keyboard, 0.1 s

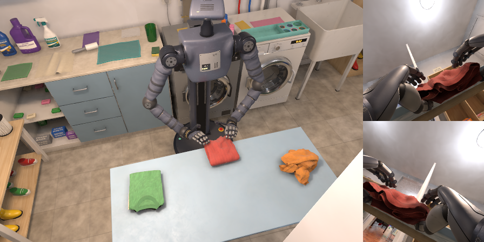R 81 1232 884, 60 16 -78, 10 -99 -13, 48, tips 15 17 124, 21 79 125, 4 82 125, -12 80 122, -28 84 110. L 208 1232 912, -21 15 -97, 4 99 15, 55, tips 15 -14 125, 21 -85 126, 4 -83 125, -12 -82 122, -28 -84 110. Base. Camera 1237, -5 75 66, 100 6 0

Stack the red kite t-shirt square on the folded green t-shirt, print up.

R> w1 x4 thumb 0 1 0 index 0 -2 0 middle 0 -2 0 ring 0 -1 0 L> x7 thumb 0 -2 0 index 0 3 0 middle 0 2 0 ring 0 2 0 little 0 1 0
